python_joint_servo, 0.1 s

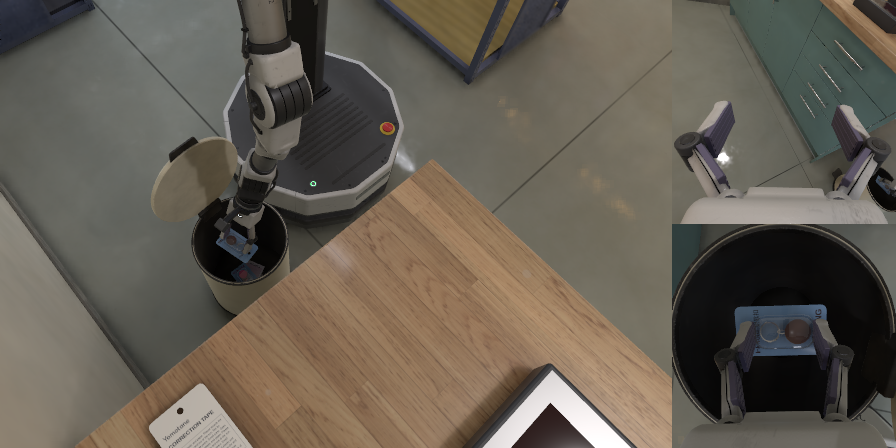R joints 33 10 47 -140 -28 32, 213 -450 360, 8 -44 -89, -97 -26 4, 57. L joints 125 45 117 112 -49 7, 579 316 962, 78 -53 -32, -46 -84 28, 96. Torso joints 679. Camera 710 -659 1593, -27 32 -91, 67 74 6
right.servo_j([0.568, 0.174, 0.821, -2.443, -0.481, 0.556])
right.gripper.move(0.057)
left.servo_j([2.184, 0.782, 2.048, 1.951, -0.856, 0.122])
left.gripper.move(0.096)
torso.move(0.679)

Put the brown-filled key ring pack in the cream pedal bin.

right.servo_j([0.492, 0.171, 0.686, -2.462, -0.446, 0.569])
right.gripper.move(0.079)
left.servo_j([2.182, 0.780, 2.046, 1.952, -0.859, 0.124])
